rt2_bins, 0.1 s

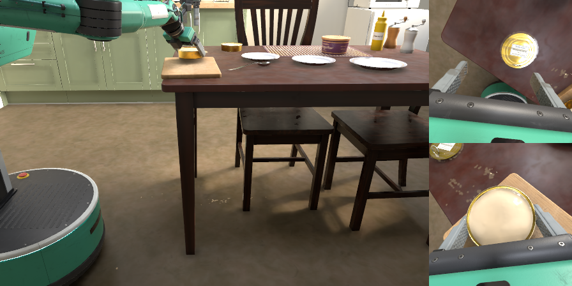R 667 242 798, 38 60 -71, 84 -54 0, 100. L 658 555 881, -1 0 -100, 47 -88 -1, 106. Camera 712 -1059 1021, 3 90 -43, 100 -4 0

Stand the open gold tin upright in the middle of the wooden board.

0 128 116 128 128 128 128 46 128 128 128 128 128 128 9
